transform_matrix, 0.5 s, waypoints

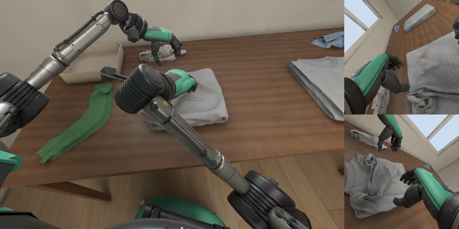R 435 100 930, 23 -5 -97, 94 -23 23, 57, tips 15 11 124, 21 83 125, 4 83 125, -12 84 121, -28 85 109. L 620 174 933, 12 -16 -98, -56 81 -19, 57, tips 15 -10 124, 21 -83 125, 4 -83 125, -13 -83 122, -27 -86 109. Base. Head 15 45. Camera 147 21 1250, 56 18 -81, 26 -97 -4
right matrix: 0.239 0.944 0.228 0.435 0.971 -0.234 -0.050 0.100 0.006 0.234 -0.972 0.930; gripper: 0.057; thumb: 0.015 0.011 0.124; index: 0.021 0.083 0.125; middle: 0.004 0.083 0.125; ring: -0.012 0.084 0.121; little: -0.028 0.085 0.109
left matrix: -0.821 -0.560 0.116 0.620 -0.571 0.806 -0.156 0.174 -0.006 -0.194 -0.981 0.933; gripper: 0.057; thumb: 0.015 -0.010 0.124; index: 0.021 -0.083 0.125; middle: 0.004 -0.083 0.125; ring: -0.013 -0.083 0.122; little: -0.027 -0.086 0.109
base: 0.000 0.000 0.000
head: 0.262 0.784

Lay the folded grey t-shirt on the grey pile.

right matrix: 0.339 0.927 0.163 0.475 0.941 -0.334 -0.056 -0.008 0.002 0.173 -0.985 0.923; little: -0.027 0.084 0.109
left matrix: -0.839 -0.541 0.055 0.665 -0.544 0.836 -0.075 0.068 -0.006 -0.093 -0.996 0.925; ring: -0.013 -0.084 0.122; little: -0.027 -0.085 0.109
